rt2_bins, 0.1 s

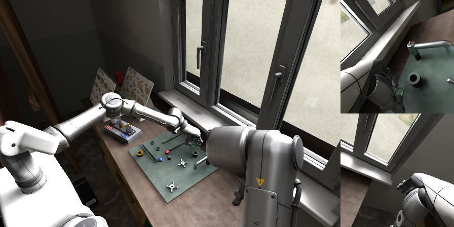R 454 -482 1224, 0 1 -100, 88 -48 0, 104, tips 9 -10 133, 25 112 135, 7 113 135, -11 113 131. L 794 12 822, 0 0 -100, -64 77 0, 10, tips 17 -33 123, 18 -69 124, 7 -48 68, -11 -46 60. Base. Camera 101 -566 1690, 55 61 -57, 71 -70 -5

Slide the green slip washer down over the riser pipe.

0 128 128 128 128 128 128 0 128 128 128 128 128 128 128 128 128 128 128 128 121 143 133 128 129 134 255 128 128 128 128 128 128 128 128 128 128 128 128 128 128 128
